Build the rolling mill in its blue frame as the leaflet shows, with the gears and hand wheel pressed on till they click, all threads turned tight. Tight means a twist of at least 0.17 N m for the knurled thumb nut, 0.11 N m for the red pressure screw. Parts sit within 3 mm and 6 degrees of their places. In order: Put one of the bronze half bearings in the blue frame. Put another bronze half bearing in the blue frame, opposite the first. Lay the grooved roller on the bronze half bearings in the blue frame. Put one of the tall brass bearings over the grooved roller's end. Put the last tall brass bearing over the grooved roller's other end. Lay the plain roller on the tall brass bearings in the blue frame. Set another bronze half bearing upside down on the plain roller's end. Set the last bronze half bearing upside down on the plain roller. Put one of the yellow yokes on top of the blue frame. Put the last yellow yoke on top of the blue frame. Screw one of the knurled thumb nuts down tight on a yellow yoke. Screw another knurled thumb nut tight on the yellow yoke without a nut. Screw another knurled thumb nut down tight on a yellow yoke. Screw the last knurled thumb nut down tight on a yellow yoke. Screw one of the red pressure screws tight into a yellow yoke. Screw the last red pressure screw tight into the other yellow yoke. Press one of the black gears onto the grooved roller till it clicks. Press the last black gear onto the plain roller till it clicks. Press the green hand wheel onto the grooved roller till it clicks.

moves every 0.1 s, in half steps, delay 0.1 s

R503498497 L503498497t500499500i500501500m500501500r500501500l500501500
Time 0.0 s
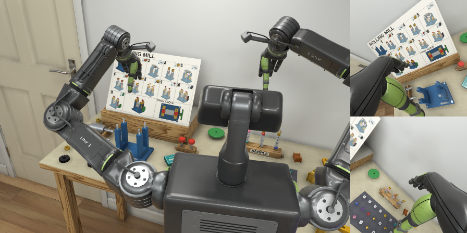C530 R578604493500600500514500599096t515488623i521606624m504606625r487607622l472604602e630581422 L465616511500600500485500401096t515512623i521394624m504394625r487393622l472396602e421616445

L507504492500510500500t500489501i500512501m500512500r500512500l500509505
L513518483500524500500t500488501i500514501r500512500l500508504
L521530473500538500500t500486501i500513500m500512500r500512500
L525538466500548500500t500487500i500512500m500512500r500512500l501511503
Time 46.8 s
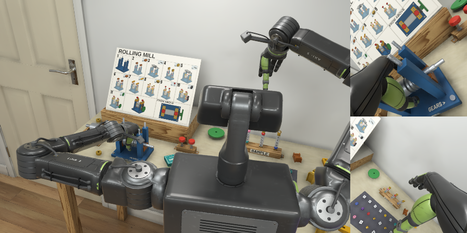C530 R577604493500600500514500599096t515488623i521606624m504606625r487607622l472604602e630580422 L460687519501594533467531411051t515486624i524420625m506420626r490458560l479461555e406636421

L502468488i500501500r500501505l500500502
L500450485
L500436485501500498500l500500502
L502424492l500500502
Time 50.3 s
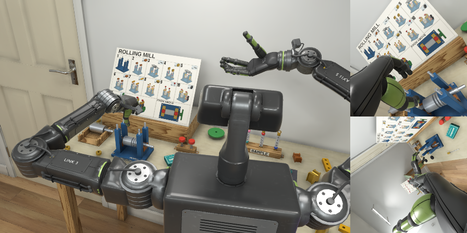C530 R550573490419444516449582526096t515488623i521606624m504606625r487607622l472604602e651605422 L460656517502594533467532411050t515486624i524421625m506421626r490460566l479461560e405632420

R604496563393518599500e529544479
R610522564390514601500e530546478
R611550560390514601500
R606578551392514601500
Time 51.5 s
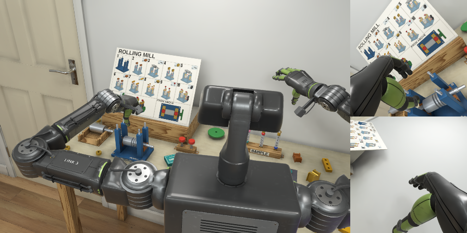C530 R606624512497569572449437558096t515488623i521606624m504606625r487607622l472604602e665627405 L460656517501594533467532411050t515486624i524421625m506421626r490460566l479461560e405633420

R532578457446528513500
R529570452451526510500
R525560451456524508500
R521552450460522507500
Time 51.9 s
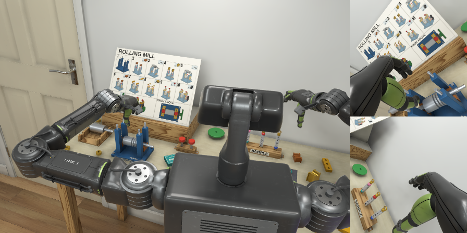C530 R613642503500592540469462587096t515488623i521606624m504606625r487607622l472604602e666627403 L460656517502594533467532411050t515486624i524421625m506421626r490460566l479461560e405633420

R519544451463518504500e500506500
R515536457468516503500
R513530462474514503500
R510522467479512502500
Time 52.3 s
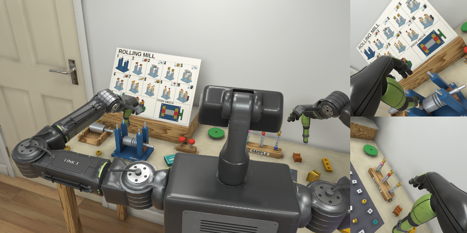C530 R617653492500599513484487598096t515488623i521606624m504606625r487607622l472604602e666628402 L460656517502594533467532411050t515486624i524421625m506421626r490460566l479461560e405633420

R508516473483508501500
R504510480489506501500
R503504489494504500500
R502500494
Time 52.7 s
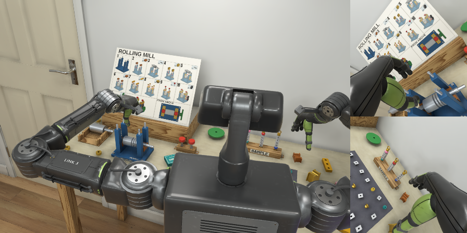C530 R619657486500600501491499600096t515488623i521606624m504606625r487607622l472604602e666628401 L460656517501594533467532411050t515486624i524421625m506421626r490460566l479461560e405633420

hold
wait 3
R501496496
hold
hold
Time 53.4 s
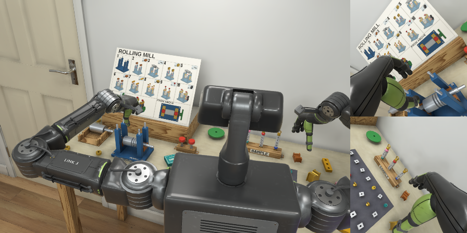C530 R619657485500600500491500600096t515488623i521606624m504606625r487607622l472604602e666628402 L460656517501594533467532411050t515486624i524421625m506421626r490460566l479461560e405633420

hold
R507504496500494500500t500511501i500489501m500488500r500488500l500491504
R516510494500490500500
R523514492500486500500t500513501i500487500m500488500r500489500l500493503
R526516491500484500500t500512500i500489500m500488500r500488500l501492503
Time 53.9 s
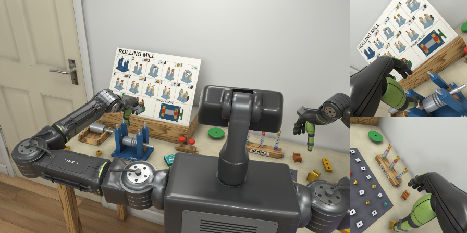C530 R621659485500600499487501599085t515497624i521596626m504597625r488597622l472597606e667629400 L460656517502594533467532411050t515486624i524421625m506421626r490460566l479461560e405633420

R528520492500482500500t500512500i500488500m500488500r500488500l501481503
R529522492500480500500t500512500i500488500m500488500r500489500
R534524491502478501500t500511500i500489500m500488500r500489500l500493500
R536526490502476499500t500505500i500497500m500498500r500494500l500499500
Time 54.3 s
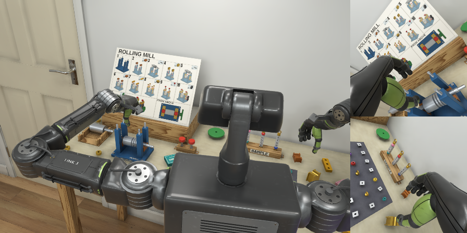C530 R626663483500600499474501597056t515511624i521582625m504583625r488583622l473579609e668631395 L460656517502594533467532411050t515486624i524421625m506421626r490460566l479461560e405633420

R536526490501476498500t501523495i500488498m500494498r500495500l500499500
R534526489500478500500t500503500i500498500m500497500
R532524491500480500500t501513498i500491499m500493499
R529522492500482500500t499492502i500504501m500500501
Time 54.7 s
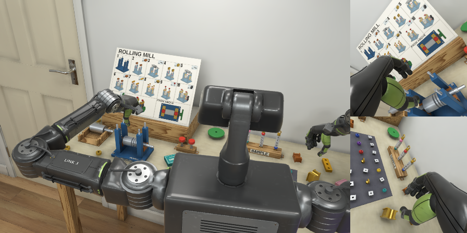C530 R634669482500600500458500591030t516528623i521571625m504575624r488576622l473578609e669633390 L460656517501594533467532411050t515486624i524421625m506421626r490460566l479461560e405633420

R521524494500486500500
R512526493500490500500
R507524496500494500500
R507520496500496500500
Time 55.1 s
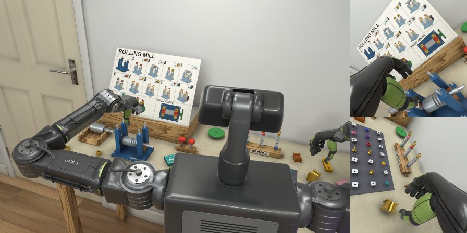C530 R639674481500600500448500586039t515521625i521574625m504574625r488575622l473577609e669635388 L460656517501594533467532411050t515486624i524421625m506421626r490460566l479461560e405633420

R505518497
R501520498
R501520498
R501516498
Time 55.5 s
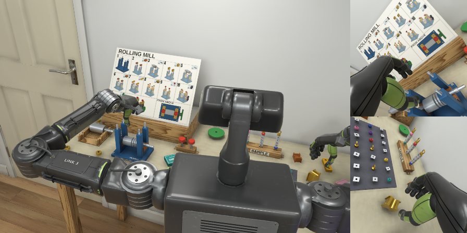C530 R640679481500600500447500585040t514520625i521575626m504575625r488575622l473577609e669636388 L460656517501594533467532411050t515486624i524421625m506421626r490460566l479461560e405633420

R501510498
hold
hold
hold
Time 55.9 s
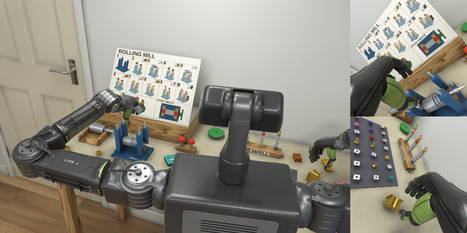C530 R640682481500600500447500585040t514520625i521575626m504575625r488575622l473577609e669636388 L460656517501594533467532411050t515486624i524421625m506421626r490460566l479461560e405633420

R492516500500498500500
R487536500
R487546500500498500500
R494544498
